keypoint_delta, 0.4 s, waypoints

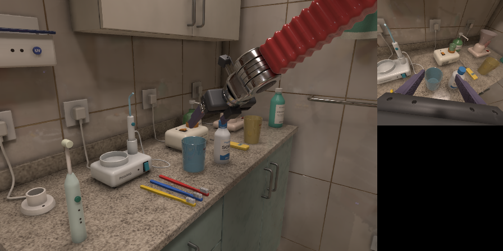R 59 200 738, -30 60 74, 92 0 38, 98. Camera 374, 0 28 96, 100 0 0

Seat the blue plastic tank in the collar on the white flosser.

R467537503513509509520507491
